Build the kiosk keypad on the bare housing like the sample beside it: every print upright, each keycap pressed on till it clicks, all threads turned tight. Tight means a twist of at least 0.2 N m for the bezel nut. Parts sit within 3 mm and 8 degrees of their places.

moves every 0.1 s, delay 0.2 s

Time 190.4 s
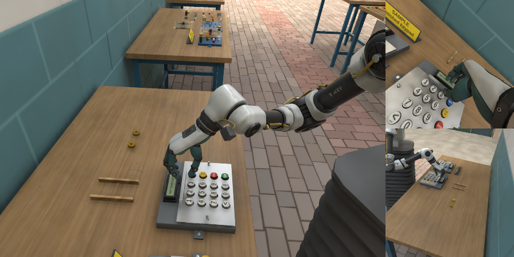C535 R499630383499600490401498486022t515528624i521565625m504565625r487565622l472567609e590609429

Rt499484503i501520503m500513503r501488493l501496498
Rt500470501i502531500m501527502r502477476l505480488
Rt501467498i502529498m502533500r502476455l508471469
Rt501476496i502521496m502527497r502489457l505479459
Rr500500474l501494466
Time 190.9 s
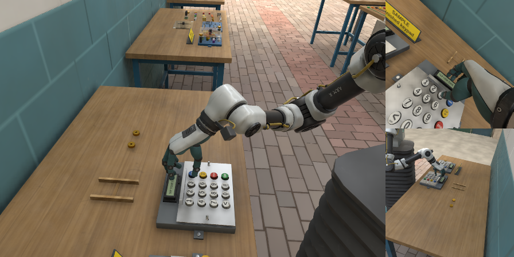C535 R499630383499600490401498486067t515506627i522590628m505585628r489545604l476552601e590609429

Rr500501493
Rm500502500r500500498l500500496
Rr500500498l500500498
Rr500501497
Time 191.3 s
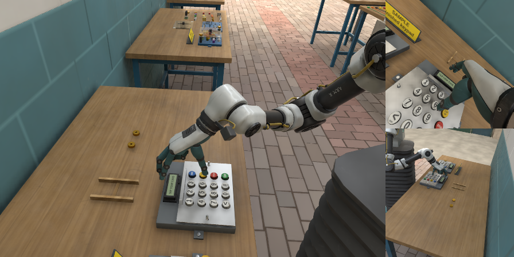C535 R499630383499600490401498486096t515489623i524605624m506606625r490540569l478539561e590609429

R500499499t500510501i500492501m500494500
R495499504t500517501i500485501m500488500
R489499511t499516501i500486501m500488500
R482499520500501500500t499514500i500488500m500488500
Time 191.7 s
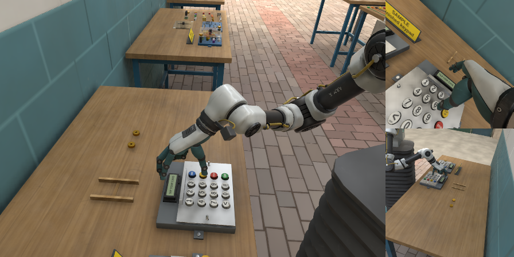C535 R498630384499600490401498486086t516498624i524596625m506600625r490540566l478539560e589608430

R477500526500503500500t500514500i500489500m500488500
R471500531501509499500t500514500i500489500m500488500
R468500534502515499500t500506500i500488500m500488500
R467500536503518499500t500502500i500495500m500488500
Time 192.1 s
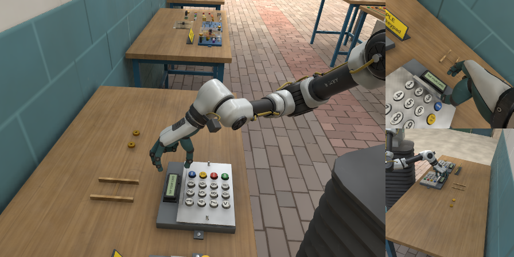C535 R489630395500600491400499492052t515516624i524581626m506584625r490540566l478539560e583600437

R467500536503519499500t500502500i500495500m500495500
R467499537503519499500m500496500
R467500537503519499500t500499500i500498500m500499500
R467501537503520500500t501509499i499494499m500494499r500500498l501500499
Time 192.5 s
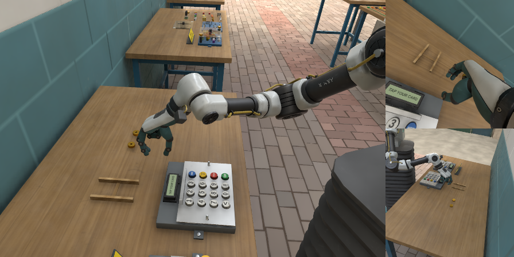C535 R474631410500600494402501518039t515519624i524573626m506574625r490540566l478539560e574602431

R467502536503520500500t500501500i500499500m500499500r500499500l501500500
R468506536504519499500t500501500i500501500r500500501
R469510534504518499500r500500501
R475517528503514500500t500499500
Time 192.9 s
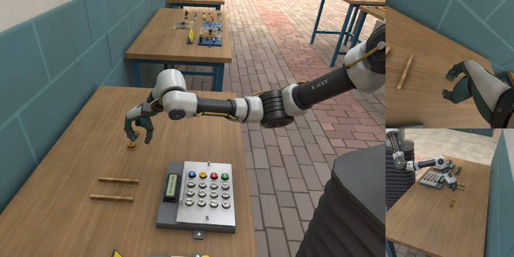C535 R460632426500600497411501545034t515522624i523571625m506572625r490540566l479539560e561602420

R483520519502508500500
R492519510
R497514504
R500507501
